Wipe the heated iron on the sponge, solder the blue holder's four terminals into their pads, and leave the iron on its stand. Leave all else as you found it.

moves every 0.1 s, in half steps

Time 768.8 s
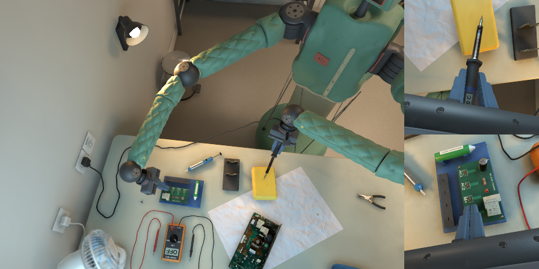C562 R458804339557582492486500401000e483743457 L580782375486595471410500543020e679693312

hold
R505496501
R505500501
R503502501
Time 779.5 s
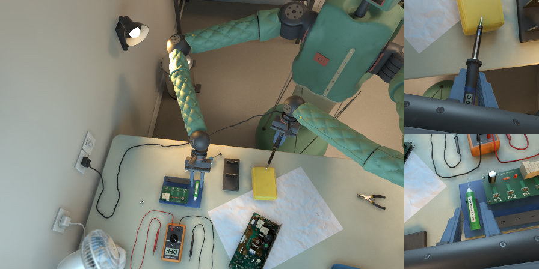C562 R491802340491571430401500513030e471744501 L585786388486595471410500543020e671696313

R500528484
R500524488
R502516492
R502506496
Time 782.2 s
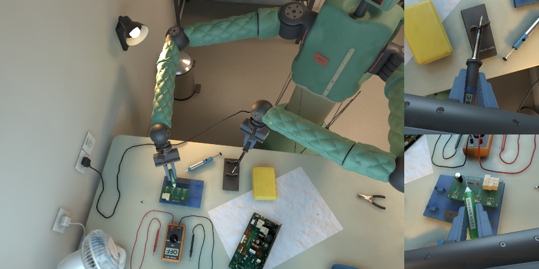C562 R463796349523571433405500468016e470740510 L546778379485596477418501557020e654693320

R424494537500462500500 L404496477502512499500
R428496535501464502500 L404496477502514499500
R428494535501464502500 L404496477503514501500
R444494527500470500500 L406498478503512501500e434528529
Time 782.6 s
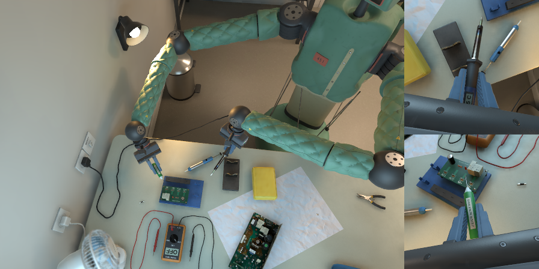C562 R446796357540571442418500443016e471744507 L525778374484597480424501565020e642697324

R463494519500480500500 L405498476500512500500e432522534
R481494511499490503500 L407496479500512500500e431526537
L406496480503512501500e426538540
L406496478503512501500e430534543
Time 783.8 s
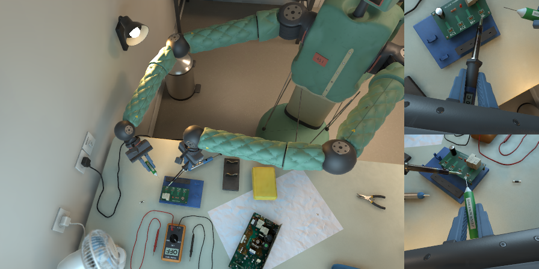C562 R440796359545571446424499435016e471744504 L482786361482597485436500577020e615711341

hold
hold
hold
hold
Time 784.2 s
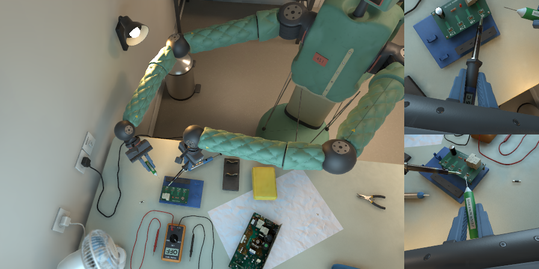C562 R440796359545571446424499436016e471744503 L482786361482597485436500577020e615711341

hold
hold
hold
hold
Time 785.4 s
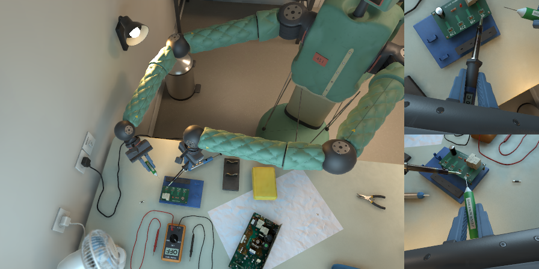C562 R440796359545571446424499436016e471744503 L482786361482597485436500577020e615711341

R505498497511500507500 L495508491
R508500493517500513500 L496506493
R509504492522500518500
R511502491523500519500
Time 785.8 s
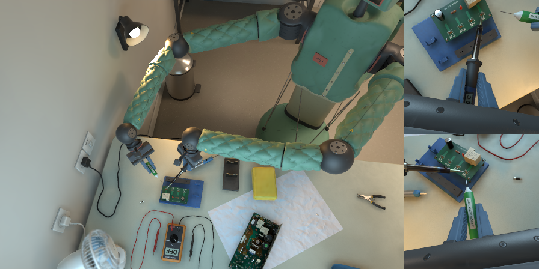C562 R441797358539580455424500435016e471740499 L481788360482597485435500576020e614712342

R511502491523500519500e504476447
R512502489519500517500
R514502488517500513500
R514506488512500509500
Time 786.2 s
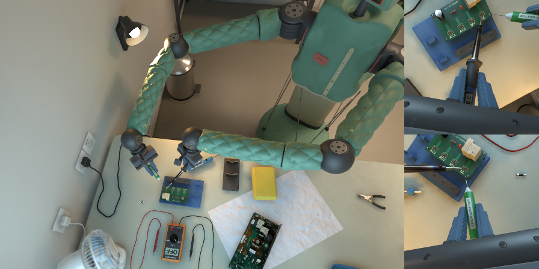C562 R443799355528590467424501436016e471735493 L481788360482597485435500576020e614712342

R514502488507500508500
R507500496
R504496500501500502500
hold
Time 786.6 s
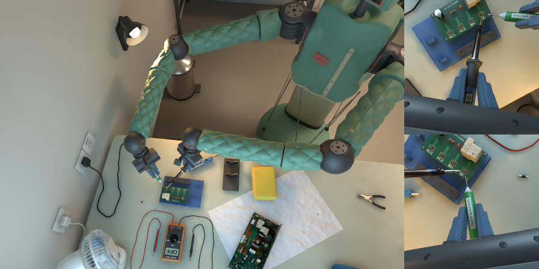C562 R444800354525592470424500436016e471734490 L481788360482597485435500576020e614712342

hold
hold
L503502498
L501508495
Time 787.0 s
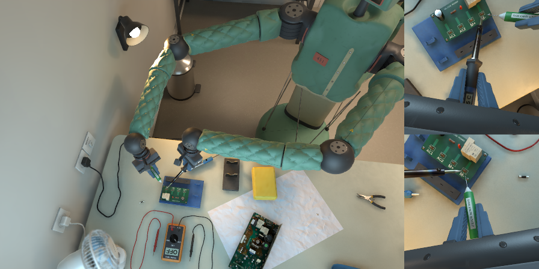C562 R444800354525592470424500435016e471734490 L481789359482597485435500576020e614712342

L501508495
L502504499
hold
hold
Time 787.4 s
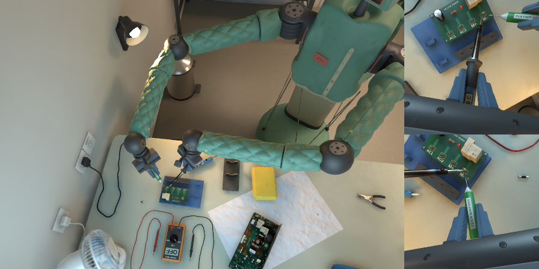C562 R444800354525592470424500435016e471734490 L481790359482597484435500576020e614713342

hold
hold
hold
R507498496
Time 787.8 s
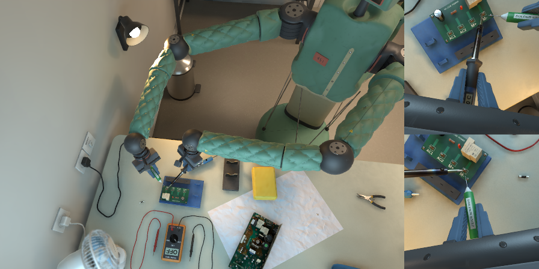C562 R444800354525592470424500435016e471734490 L481790359482597484435500576020e614713342

R510500494
R512500493
R509500495
hold
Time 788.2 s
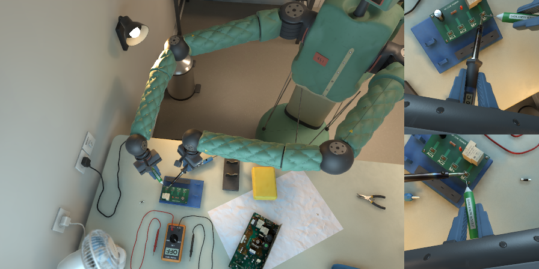C562 R446801352525592470424500435016e471735489 L481790359482597484435500576020e614713342

hold
hold
hold
R499492505
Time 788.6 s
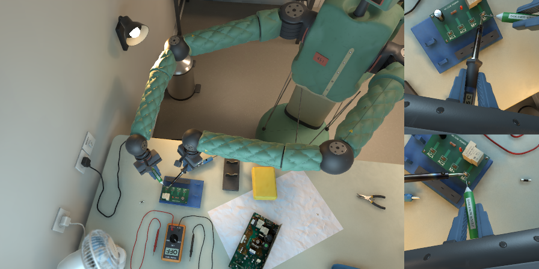C562 R446801352526592470424500435016e471735489 L481790359482597484435500576020e614713342

R494488510 L504496500
R496488509 L508492502
R502492503 L515486505
R516494500 L528486505e505496497
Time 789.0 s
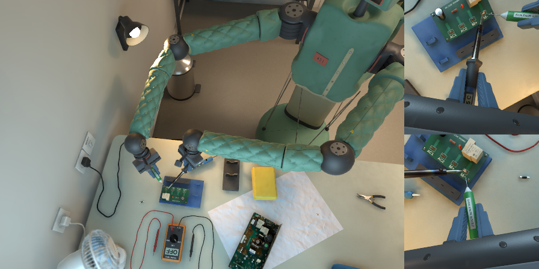C562 R445800353525592470424500435016e471734490 L482789359482597485435500576020e615713341

R530494499e503508485 L538490499e514500488
R534494499 L532496495e507514492
R530492496 L518502492e497518499
R518500499 L510508497
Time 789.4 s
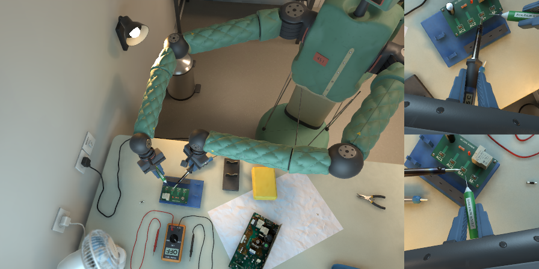C562 R451799353525592470424500435016e471733492 L488789358482597485435500576020e619711337

L503506498
R503498501
L503498501
hold
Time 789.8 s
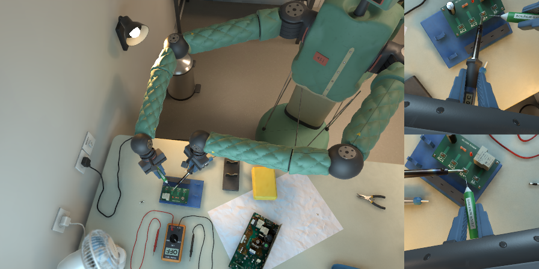C562 R451800353525592470424500435016e471733491 L488790358482597485435500576020e619711337

hold
R508498498
R510500494
R509502492
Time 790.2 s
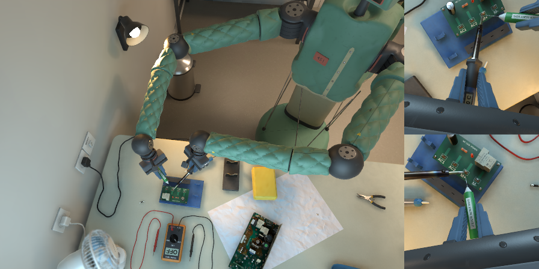C562 R452800352525592470424500435016e471734491 L488790358482597485435500576020e619711337

R508500493
hold
hold
hold
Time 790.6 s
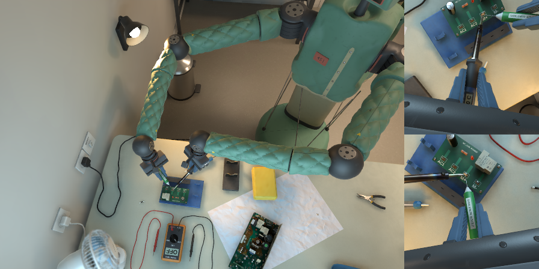C562 R453801351525592470424500436016e471734490 L488790358482597485435500576020e619711337

hold
R499492505
R493488511
R494488510 L507490505
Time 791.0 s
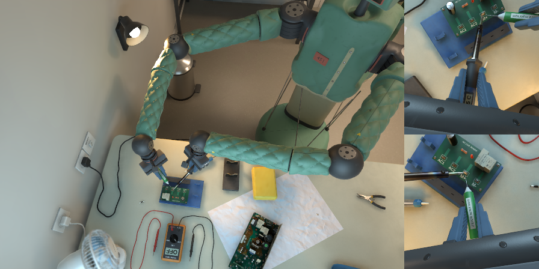C562 R452800352525592470424500435016e471734491 L488790358482597485435500576020e619711337

R503492505 L516486507
R518494499 L527486503
R529496497 L537492497
R535496496 L533498493
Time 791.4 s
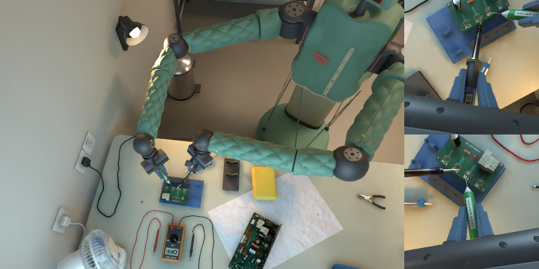C562 R454799352525592470424500435016e471733492 L492789358482597485435500576020e624710334

R531496498 L519502493
R518496499 L509504495
L502504499
R503496501 L501502502
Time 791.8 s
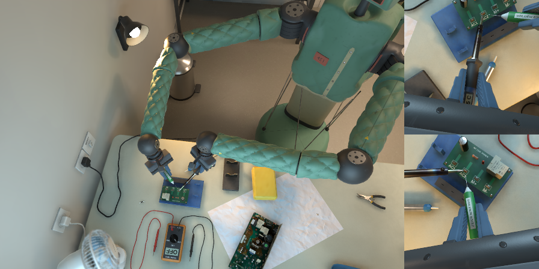C562 R459799352525592470424500435016e471733492 L495790357482597485435500576020e625711333

hold
hold
hold
hold
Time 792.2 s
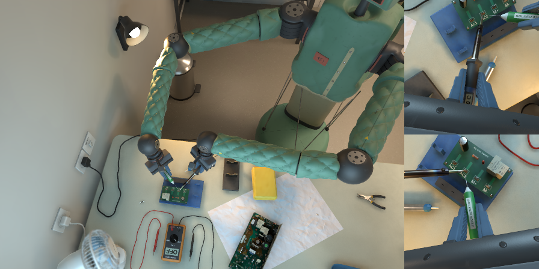C562 R459799352525592470424500435016e471733492 L495790357482597485435500576020e625711333

hold
hold
R504496500
R507500496
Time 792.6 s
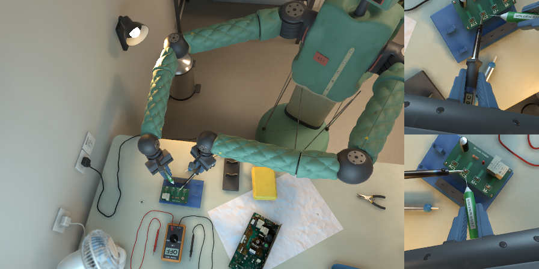C562 R459799352525592470424500435016e471734492 L495790357482597485435500576020e625711333

R509502492
R509502492
R506500494
R503500498
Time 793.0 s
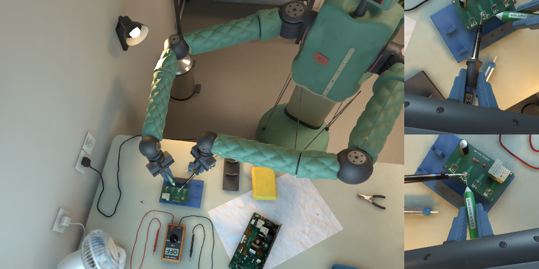C562 R460801350525592470424500435016e471734491 L495790357482597485435500576020e625711333

hold
hold
hold
R500492507
R495488512
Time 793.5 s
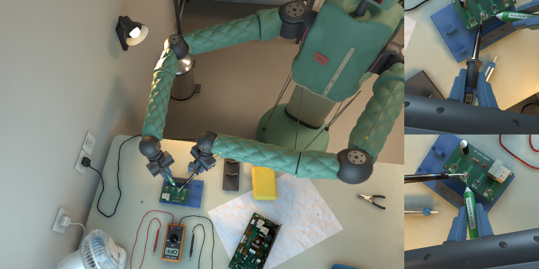C562 R460800351525592470424500436016e471734491 L495790357482597485435500576020e625711333

R496488509 L508490502
L515486505
R515494498 L527486503e507498496
R529494497 L538492499
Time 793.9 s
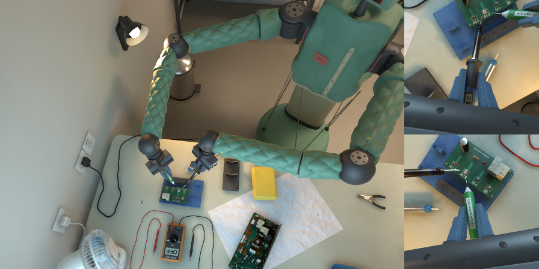C562 R460800351525592470424500435016e471734492 L498789358482597485435500576020e627709331

R533496497 L531496494
R532494495 L518500492
R520498498 L507506496
R507498500 L503506498
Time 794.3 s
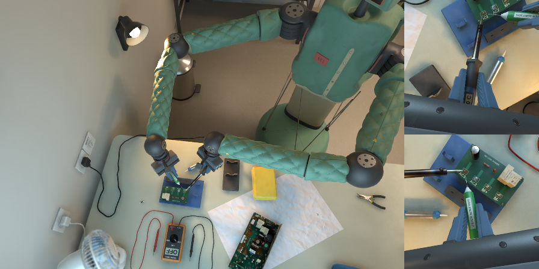C562 R465799351525592470424500436016e471734492 L502790356482597485435500576020e631709329

hold
hold
hold
hold
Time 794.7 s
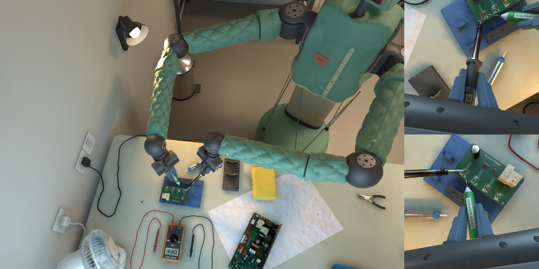C562 R465800351525592470424500435016e471734492 L502791356482597485435500576020e631709329

hold
hold
hold
L503494501
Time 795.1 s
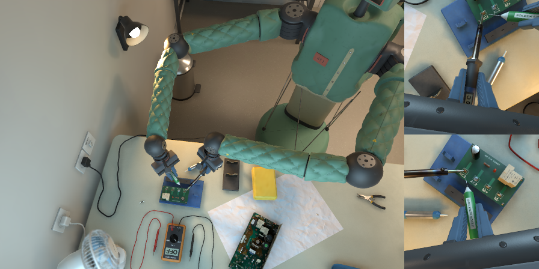C562 R465800351525592470424500435016e471734492 L502791356482597485435500576020e631709329

L504494502
hold
L501498502
hold
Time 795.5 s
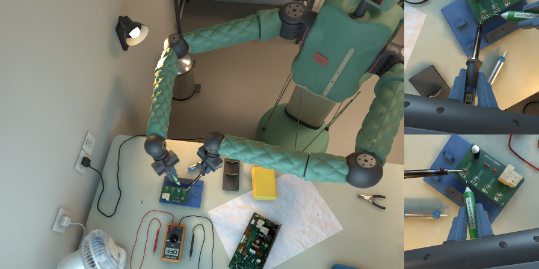C562 R465800351525592470424500435016e471734492 L502790356482597485435500576020e631709329

L503498501
hold
hold
R507498496
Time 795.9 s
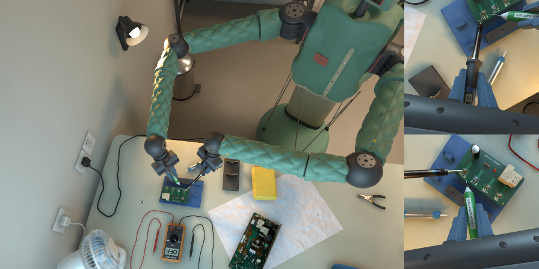C562 R465800351525592470424500435016e471734492 L502791356482597485435500576020e631709329

R510500494
R510502494498502501500
R507502496
R503500498500500500500
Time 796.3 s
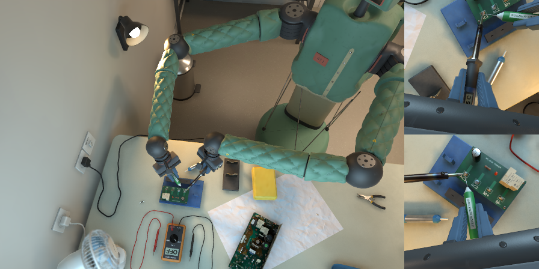C562 R467801349525592469423499436016e471735492 L502791356482597485435500576020e631709329

hold
hold
hold
R497492506
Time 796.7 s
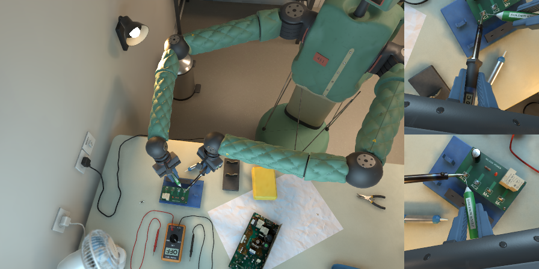C562 R467801349525592470423500436016e471735491 L502791356482597485435500576020e631709329

R494488513 L503496501
R496488509 L506492503
L508486507
R499490503496500498500 L513478511
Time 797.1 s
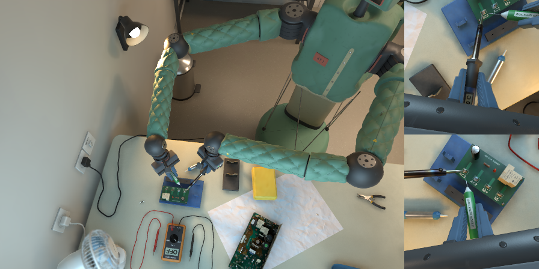C562 R466800351525592470423500436016e471735493 L502790357482597485435500576020e631709329

R498488508493500495500 L520474514
R495486512492500493500 L520474514
R493486511491500492500 L517480513
R493486511491500492500 L509488508
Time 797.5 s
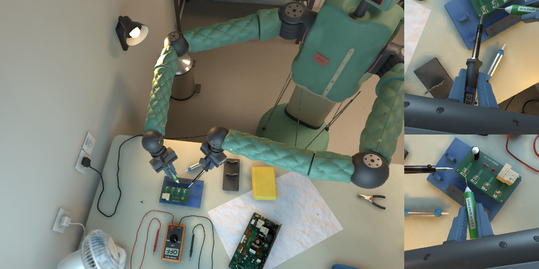C562 R464797353530589464423500436016e470736497 L506785360482597485435500576020e634706328

R495490507493500495500 L504494502
R498492504496500498500
hold
hold
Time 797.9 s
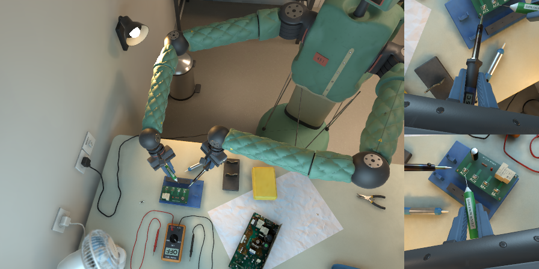C562 R463796354532586461423500436016e470737499 L506785360482597485435500576020e634706328

hold
hold
L503474501e488496507
L505458501498496501500e492482507
